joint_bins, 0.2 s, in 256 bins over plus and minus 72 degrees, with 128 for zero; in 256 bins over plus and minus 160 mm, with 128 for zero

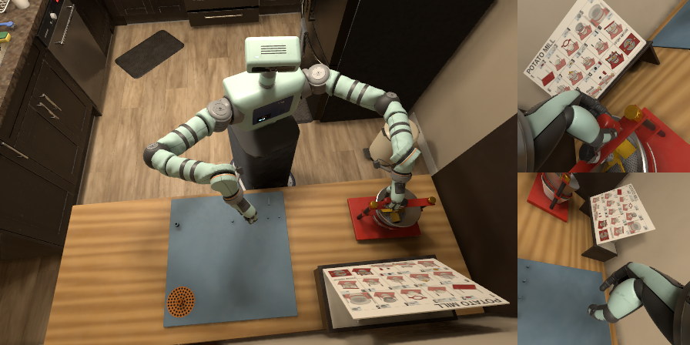R joints 91 89 -55 108 119 -89 44, 509 -294 287, 2 -14 -99, 91 42 -4, 18, tips 13 18 104, 13 60 105, 5 37 62. L joints 90 57 -56 73 104 -83 40, 658 209 233, 0 0 -100, -93 36 0, 15, tips 13 -25 104, 18 -53 105, 4 -52 105. Torso joints 229. Base. Camera 772 -355 1207, -39 17 -90, 41 91 -1

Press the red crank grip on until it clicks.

128 128 128 128 128 128 128 55 128 128 128 128 128 128 128 128 128 128 128 129 127 130 127 125 1 128 128 128 128 128 128 128 128 128 128 128 128 128
